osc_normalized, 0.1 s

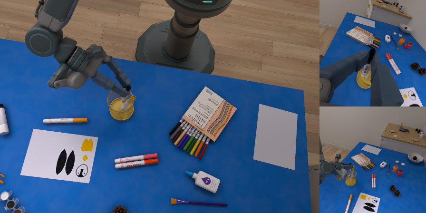R 635 -210 149, 23 84 -50, 97 -25 3, 11. Camera 915 -141 843, -34 5 -94, -13 99 10

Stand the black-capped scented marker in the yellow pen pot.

[-0.001, -0.005, -0.037, 0.004, 0.000, -0.005, 1.00]
